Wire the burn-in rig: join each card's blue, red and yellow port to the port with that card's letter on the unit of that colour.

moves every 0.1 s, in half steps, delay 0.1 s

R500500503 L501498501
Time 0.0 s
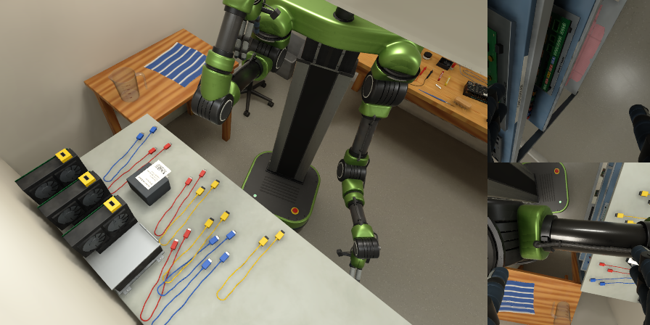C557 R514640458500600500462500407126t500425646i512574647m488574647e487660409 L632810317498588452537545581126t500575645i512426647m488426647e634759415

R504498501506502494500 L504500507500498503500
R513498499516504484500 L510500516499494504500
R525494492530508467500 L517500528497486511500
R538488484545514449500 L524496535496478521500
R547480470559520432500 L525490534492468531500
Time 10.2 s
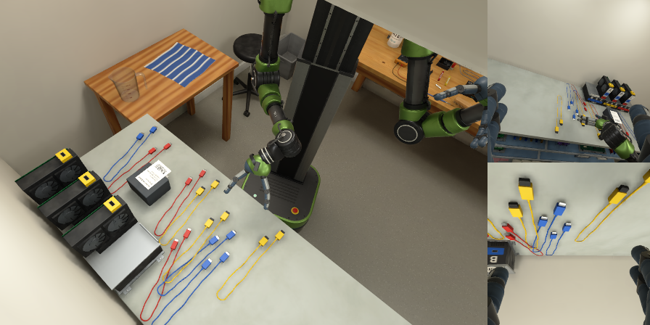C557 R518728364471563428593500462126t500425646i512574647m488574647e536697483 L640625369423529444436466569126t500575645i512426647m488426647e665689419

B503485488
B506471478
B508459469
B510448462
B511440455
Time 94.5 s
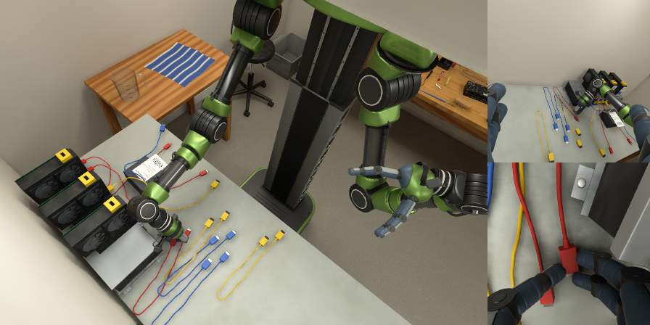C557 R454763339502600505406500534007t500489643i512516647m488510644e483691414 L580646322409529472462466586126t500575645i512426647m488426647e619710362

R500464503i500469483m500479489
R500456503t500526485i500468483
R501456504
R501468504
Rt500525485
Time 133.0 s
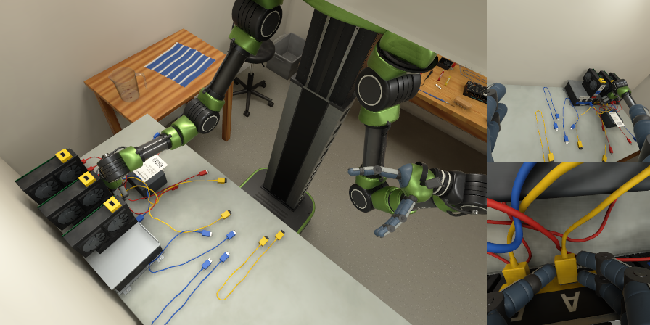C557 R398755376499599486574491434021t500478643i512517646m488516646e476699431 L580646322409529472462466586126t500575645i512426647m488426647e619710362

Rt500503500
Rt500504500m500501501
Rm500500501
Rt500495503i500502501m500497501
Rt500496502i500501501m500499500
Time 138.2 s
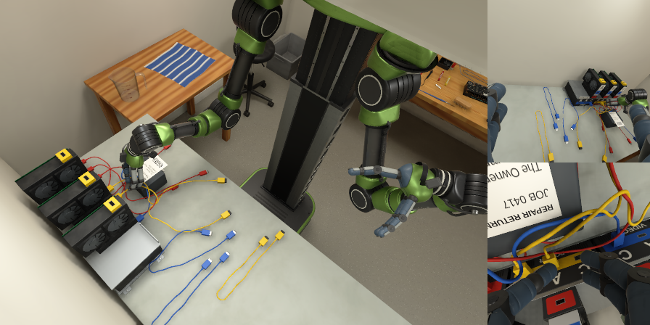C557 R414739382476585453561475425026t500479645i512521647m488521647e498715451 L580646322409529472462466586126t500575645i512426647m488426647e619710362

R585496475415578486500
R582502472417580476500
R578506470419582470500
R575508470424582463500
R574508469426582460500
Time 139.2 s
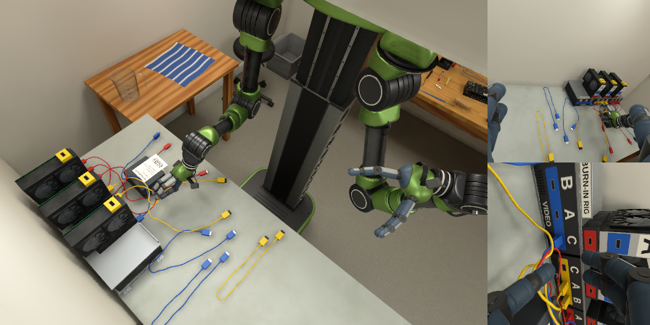C557 R442738370430544444466410472028t500477645i512522647m488522647e518719468 L580646322409529472462466586126t500575645i512426647m488426647e619710362

R557506472449586438500
R552506473453586436500
R551504475456586434500
R548504477462586431500
R545506480465588428500
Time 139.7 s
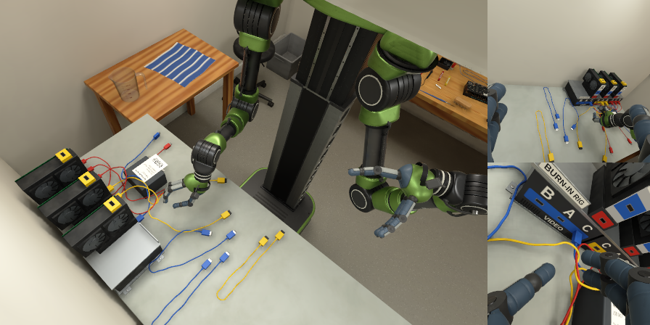C557 R452740364425558469434431530028t500477645i512522647m488522647e516719463 L580646322409529472462466586126t500575645i512426647m488426647e619710362

R538506484469588429500
R530508490472590429500
R518508501476590428500
R507508510479592428500
R496508518482592428500
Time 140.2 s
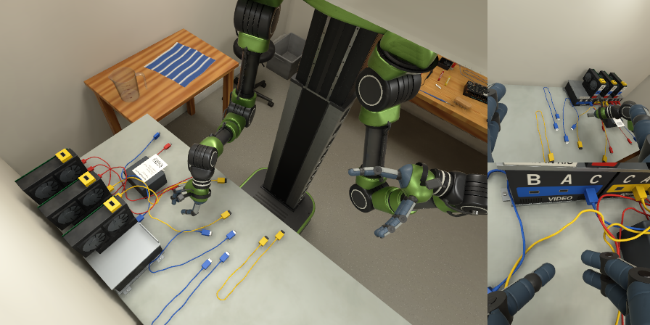C557 R460742362448585493444472578028t500477645i512522647m488522647e512718454 L580646322409529472462466586126t500575645i512426647m488426647e619710362

R486506523483592429500
R479506527486590432500
R476504527487586436500
R479502524490570448500
R483502517492552460500
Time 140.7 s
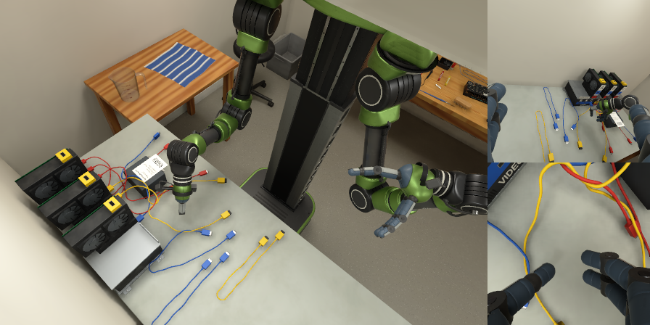C557 R459744366490599502492497600028t500477645i512522647m488522647e507716451 L580646322409529472462466586126t500575645i512426647m488426647e619710362

R490500513496532476500
hold
hold
hold
hold
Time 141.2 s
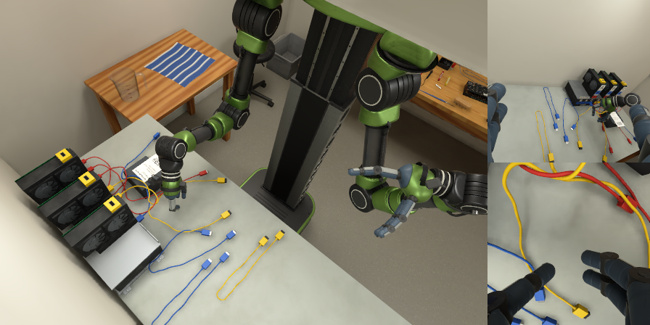C557 R457744368508600499515500599028t500477645i512522647m488522647e504716451 L580646322409529472462466586126t500575645i512426647m488426647e619710362

hold
hold
hold
R500502503
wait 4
B500504500
B500514500
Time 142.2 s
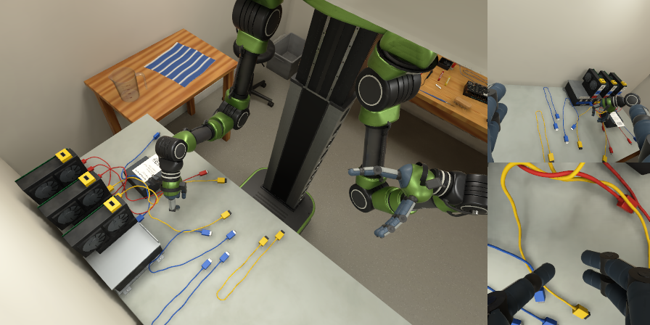C557 R457745368508600499515500599028t500477645i512522647m488522647e505716451 L580646322409529472462466586126t500575645i512426647m488426647e620710361

B501529500
B502543499
B502551499
B501554499
B501550500
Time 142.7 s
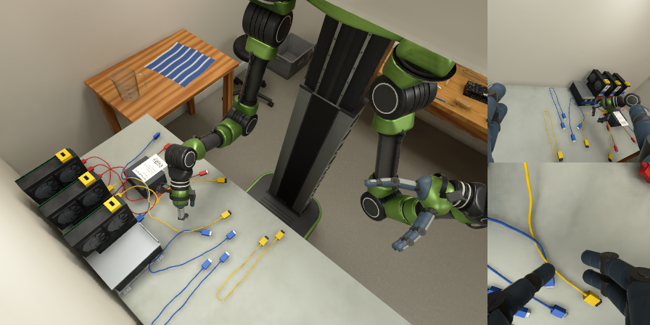C557 R468745358508600499516500599028t500477645i512522647m488522647e516716440 L590646312409530472462466586126t500575645i512426647m488426647e631710351

B501541500
B501527500
R490500510 B501512499
hold
hold
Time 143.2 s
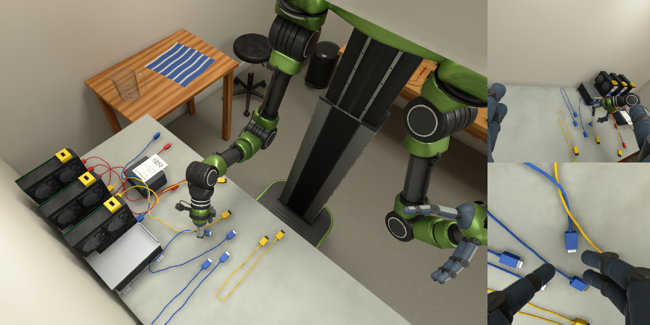C557 R482744345508600499516499599028t500477645i512522647m488522647e529716428 L605646299409529472463466586126t500575645i512426647m488426647e644710338

hold
hold
hold
R504498499
hold
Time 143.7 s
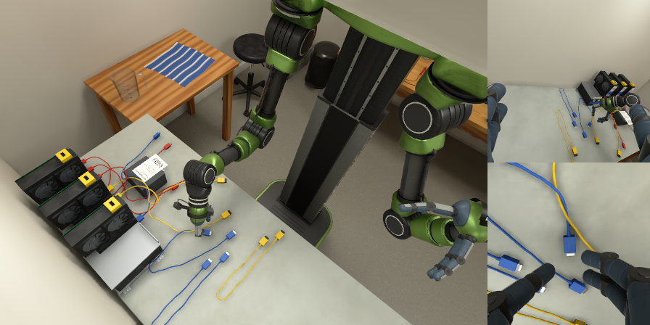C557 R481745345508600499516500599028t500477645i512522647m488522647e529716428 L604646299409529472463466586126t500575645i512426647m488426647e643710339

hold
hold
R499510504
R500524506
R500546506
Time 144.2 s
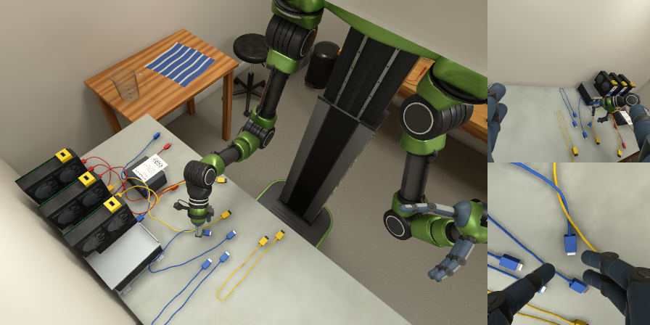C557 R481745345508600499516500599028t500477645i512522647m488522647e529716429 L604646299409529472463466586126t500575645i512426647m488426647e644710339

R499560510
R497560508
R497552508
R499534507497502500500
hold
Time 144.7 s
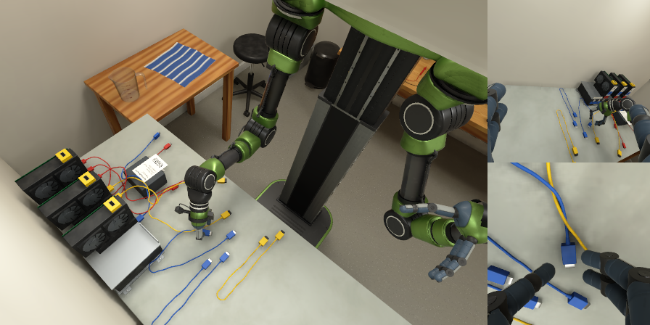C557 R480754346508600499516500599028t500477645i512522647m488522647e531717431 L604646299409529472463466586126t500575645i512426647m488426647e644710339

hold
hold
hold
R501514499501502501500
R501528496t500503500i500498500m500497500
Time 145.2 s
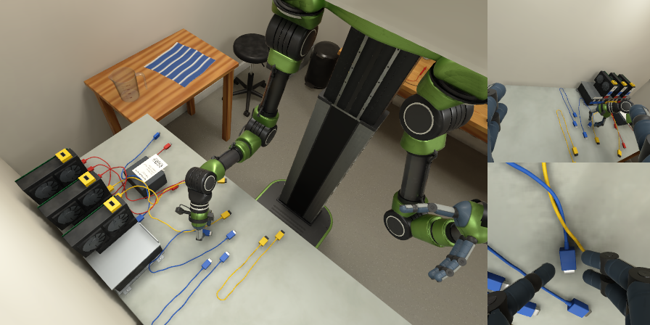C557 R480757346508600498516500599028t500477645i512522647m488522647e531717432 L604646299409529472463466586126t500575645i512426647m488426647e644710339

R504534496t500507498i500494499m500494499
R501528496t500502500i500498500m500498500
R499518490t500508497i500493498m500493498
R497512483t500498501i500501500m500501500
R497510483t500498501
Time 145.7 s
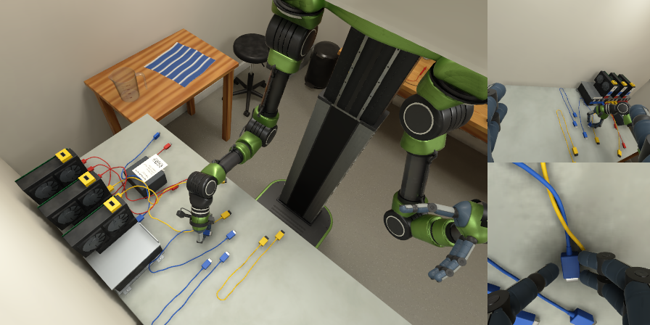C557 R481762345508600499517500598019t500482644i512518646m488518646e532717432 L604646299409529472463466586126t500575645i512426647m488426647e644710339

R499514487i500503501m500503501
Ri500502501
R499508499i500501501
hold
Rt500504500i500497501m500496500
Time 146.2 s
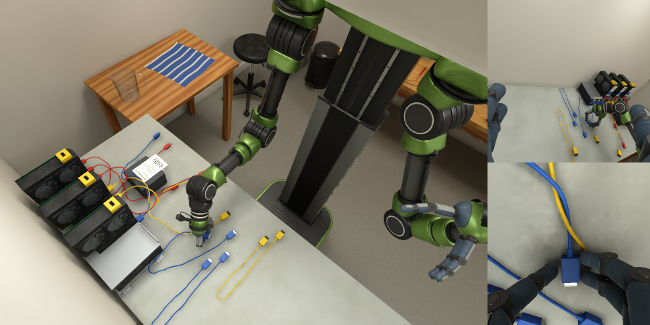C557 R480763343507600499517500598023t500480645i512521646m488519646e530716430 L604646299409529472463466586126t500575645i512426647m488426647e644710339

Ri500496500
Rt500505500i500501500m500495500
Rt500505498i500495499m500496499
Rt500519491i500484495m500485494
Rt500530482i500474490m500475488
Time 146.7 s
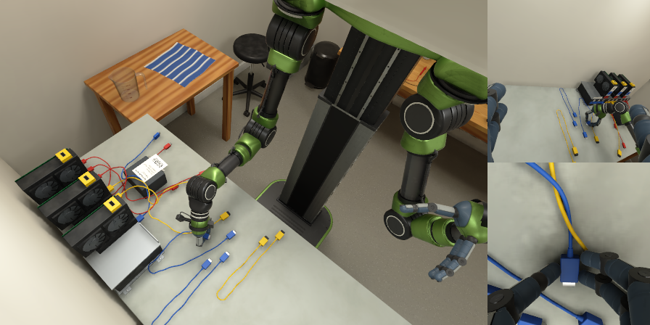C557 R480763343507600499518499598018t500483645i512521646m488516647e530716429 L604646299409529472463466586126t500575645i512426647m488426647e643710339

R500504503t500531480i500471488m500472486
R499498501t500530482
R500490500t500529483i500472489
R500476500
R500464503
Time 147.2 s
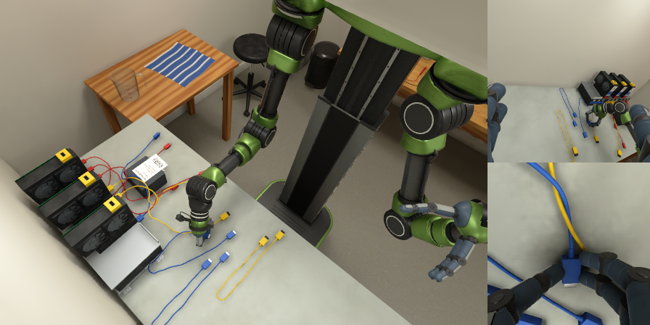C557 R480763343507600499517499598013t500487643i512519645m488516647e530717429 L604646299409529472463466586126t500575645i512426647m488426647e643710339

R500458503 L501498504
R501458504
R500470503
R500480503
hold
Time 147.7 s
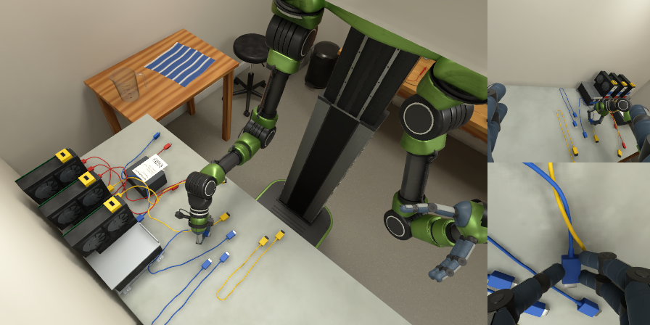C557 R480756343507600499517500598013t500487643i512519646m488516647e530716429 L604646299409529472463466586126t500575645i512426647m488426647e644710339

hold
hold
hold
R500514503
R500530503t500528483i500473488m500473486
R500542503t500521490i500479492m500479491
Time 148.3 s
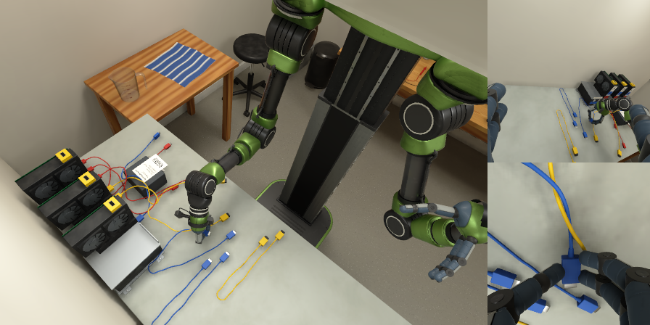C557 R480756343507600499517500598013t500487643i512519646m488516647e530716429 L604646299409529472463466586126t500575645i512426647m488426647e644710339

R500544503t500506498i500490497m500492496
R500532503t500494502i500499500m500501499
Rt500493502m500502500
Rt500494502i500500501m500503501
Rm500502501
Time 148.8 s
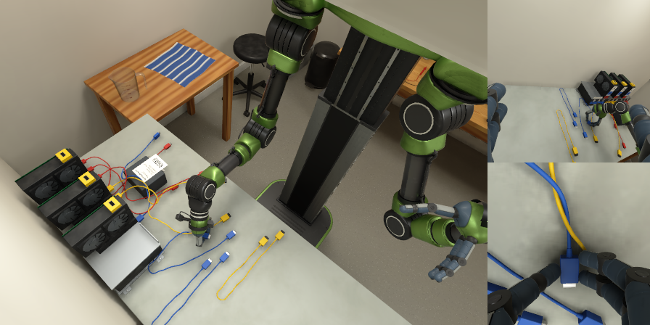C557 R480763343508600499517500598020t500481645i512519646m488518646e530717430 L604646299409529472463466586126t500575645i512426647m488426647e644710339

R500500503500502500500t500499500m500501500
R500502503500506500500t500501500
R501504504499514499500
R501506507497520500500
R501506507497518500500
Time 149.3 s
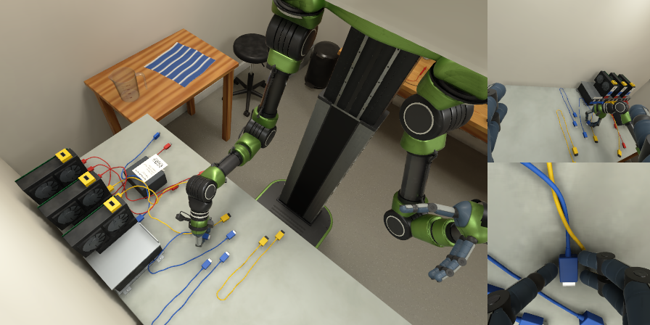C557 R480763343507600499520500598022t500480646i512518647m488519646e531717430 L604646299409529472463466586126t500575645i512426647m488426647e644710339

R501508507
R501508504500506500500i500503501
hold
Ri500504502
Rt500505500i500499502m500496500
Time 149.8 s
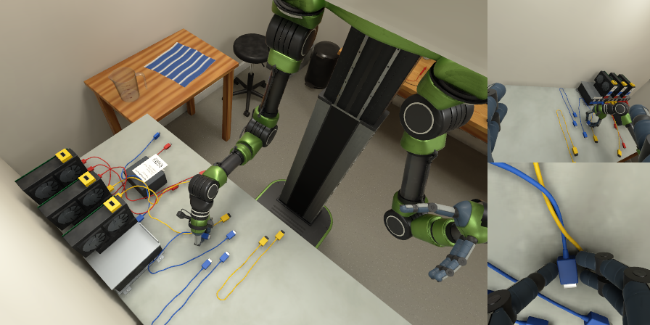C557 R480763343507600497527501596020t500480646i512516645m488519646e532717431 L604646299409529472463466586126t500575645i512426647m488426647e644710339

Ri500498501m500495500
Rt500503500i500500501
Rt500508497i500496499m500495498
Rt500521490i500486495m500485494
Rt500531482i500477490m500476489
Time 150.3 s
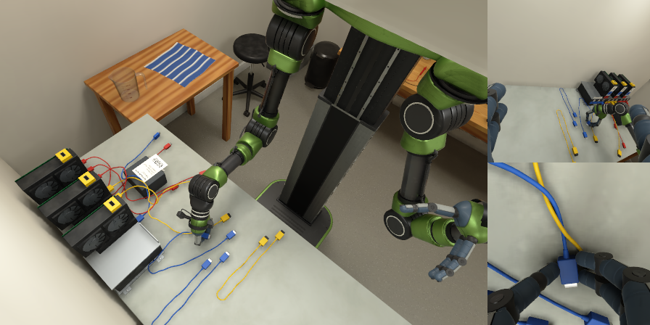C557 R480763343507600498528500596016t500483646i512516646m488516647e531717431 L604646299409529472463466586126t500575645i512426647m488426647e644710339

R503504503t500531482i500476490m500475489
R503498503t500532481i500474488m500474487
R503490503t500532481i500473488m500472487
R503478503
R503466503t500532480m500472486
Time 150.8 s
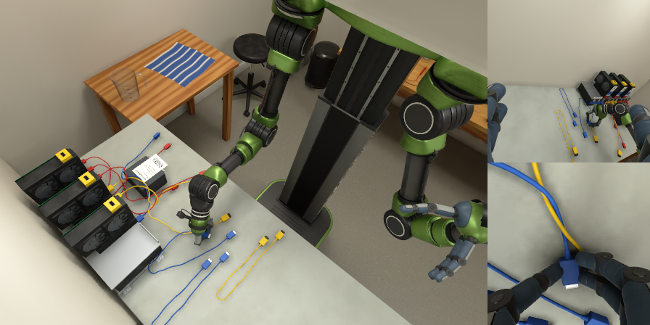C557 R480763343507600498528500596013t500486644i512516646m488516646e532717431 L604646299409529472463466586126t500575645i512426647m488426647e644710339

R500458503
R500458503
R500468503
hold
hold
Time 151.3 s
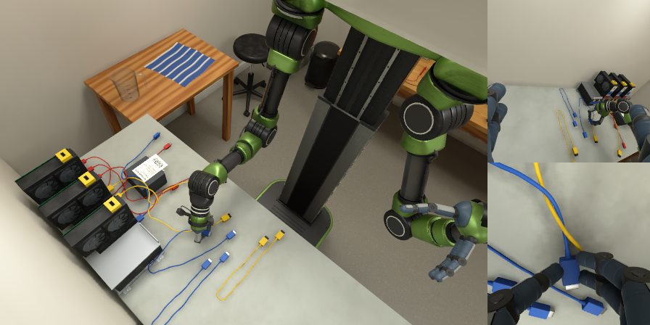C557 R480756343507600497528500596013t500486644i512516646m488516646e531717430 L604646299409529472463466586126t500575645i512426647m488426647e644710339

hold
hold
R497496503501492507500
R497490503504480516500
R493484504510460533500
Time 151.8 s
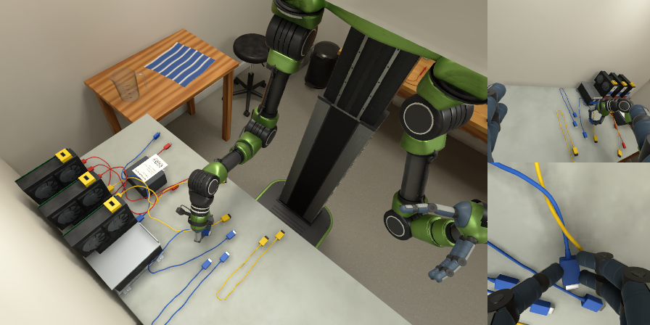C557 R480755343506600498526500597013t500486644i512516646m488516646e531717430 L604646299409529472463466586126t500575645i512426647m488426647e644710339

R492478506514444548500
R487472507518428561500
R484470510521420566500
R482470513525416568500
R480474517528414568500
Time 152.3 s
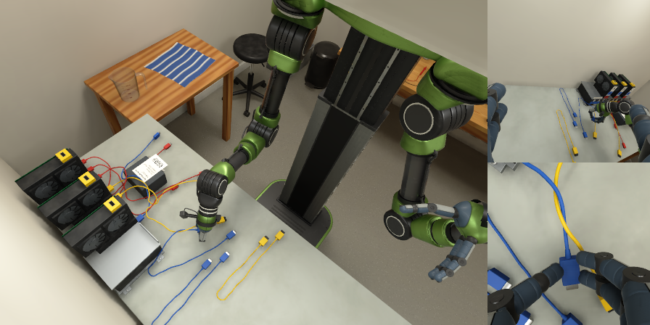C557 R478752344477597504493494600013t500486644i512516646m488516646e534717431 L604646299409529472463466586126t500575645i512426647m488426647e644710339

R479476521534414568500
R477478525535414566500
R475480528540414565500
R475482531542414562500
R472486534547414561500
